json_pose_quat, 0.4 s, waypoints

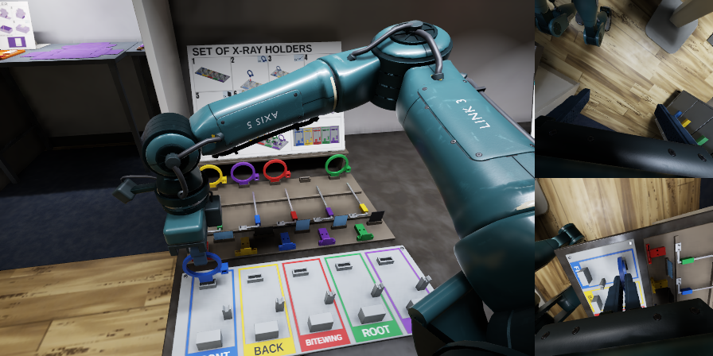R 392 -73 103, -1 0 -100, 94 -35 -1, 5. L 285 379 242, 0 0 -100, 0 100 0, 110. Base. Head -29 37. Camera 105 -42 463, 70 -39 -60, -48 -87 0
{"right": {"position": [0.392, -0.073, 0.103], "rotation": [0.004, -0.822, -0.569, 0.006], "gripper": 0.005}, "left": {"position": [0.285, 0.379, 0.242], "rotation": [0.000, -0.001, 1.000, 0.000], "gripper": 0.110}, "base": [0.000, 0.000, 0.000], "head": [-0.506, 0.647]}

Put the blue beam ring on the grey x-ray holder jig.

{"right": {"position": [0.392, -0.074, 0.094], "rotation": [0.004, -0.823, -0.569, 0.006], "gripper": 0.000}, "head": [-0.504, 0.647]}
